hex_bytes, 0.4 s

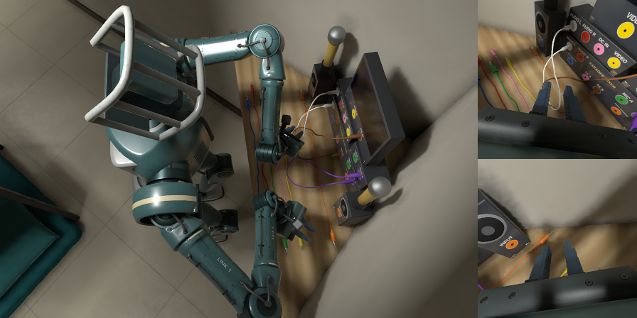R 167 1067 139, 68 65 -36, -46 -1 -89, 23. L 137 1004 469, 48 63 60, 78 1 -63, 24. Base. Camera 1981, -5 94 35, 100 5 0

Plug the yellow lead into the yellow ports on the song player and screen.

74579A771559809A3AC9591B49EA58AA48055D0C93800800800
